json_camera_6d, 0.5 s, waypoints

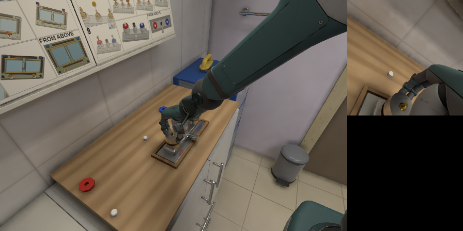R -4 64 599, 0 78 62, -63 -48 61, 43, tips 16 17 124, 24 75 126, 6 75 125. Base. Camera 553, -2 -80 -61
{"arm": {"position": [-0.004, 0.064, 0.599], "rotation": [-0.773, 0.396, -0.496, -0.635, -0.477, 0.608], "gripper": 0.043, "thumb": [0.016, 0.017, 0.124], "index": [0.024, 0.075, 0.126], "middle": [0.006, 0.075, 0.125]}, "base": [0.000, 0.000, 0.000]}

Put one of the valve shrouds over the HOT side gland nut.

{"arm": {"position": [-0.004, 0.070, 0.603], "rotation": [-0.772, 0.395, -0.497, -0.635, -0.477, 0.608], "gripper": 0.028, "thumb": [0.016, 0.033, 0.121], "index": [0.023, 0.067, 0.124], "middle": [0.006, 0.067, 0.123]}, "base": [0.000, 0.000, 0.000]}
